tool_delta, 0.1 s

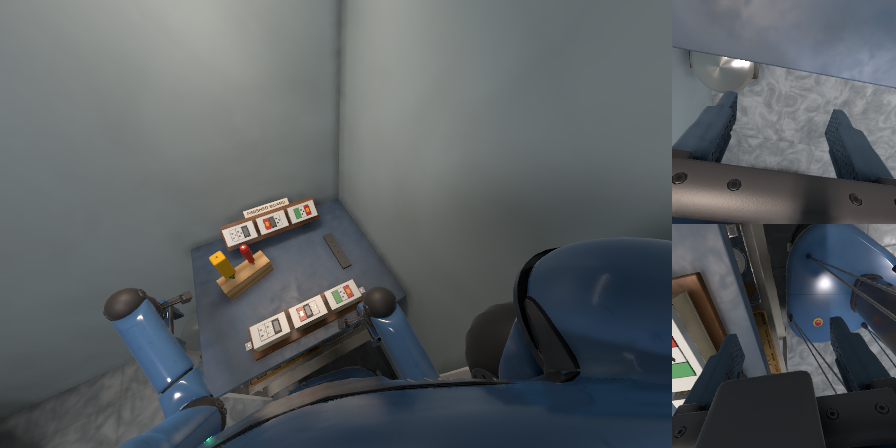R 103 753 190, 0 100 0, 44 0 -90, 82. L -494 754 185, 0 100 0, 44 0 -90, 82. Base. Camera 850, 0 78 63, 100 0 0

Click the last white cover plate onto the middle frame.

done
